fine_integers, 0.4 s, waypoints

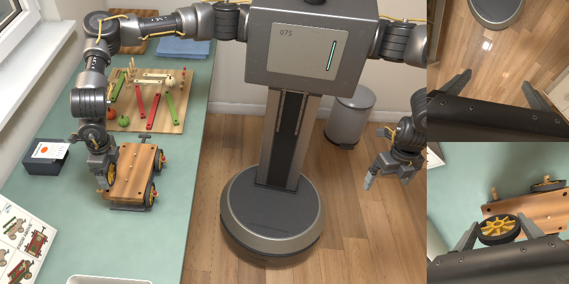R 514 -518 907, 0 0 -100, -98 -18 0, 83. L 364 298 940, 0 0 -100, -41 91 0, 110. Base. Camera 1095 -26 1761, -67 -18 -72, -25 97 0
51392,-51793,90738,24070,-20135,-17,8264,36436,29826,94016,-6513,30719,-64,11000,0,0,0

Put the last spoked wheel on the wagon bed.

52303,-57613,89117,24029,-20297,63,7284,36423,29796,94030,-6515,30719,-60,11000,3,0,2
